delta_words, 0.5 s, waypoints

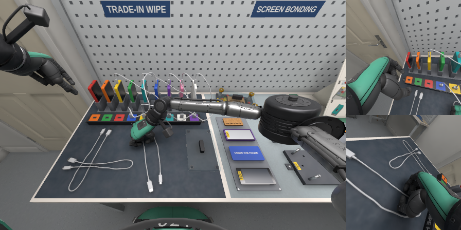R -127 493 272, -2 100 0, -94 -2 -33, 6, tips 17 32 106, 18 62 107, 6 43 75, -10 40 66, -22 39 60. L -318 233 333, 23 96 17, 57 0 -82, 26, tips 15 -18 124, 15 -75 125, 6 -44 74, -10 -40 66, -21 -39 60. Base. Head 0 43. Camera 489, 0 74 67, 100 0 0

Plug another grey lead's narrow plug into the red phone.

R right 1 down 3 tipaway 0 close 5t500505500i500493500m499501499l500500500 L down 1 away 1 open 1t500500500i499500500m500500500r500500499l500500500 B500500500
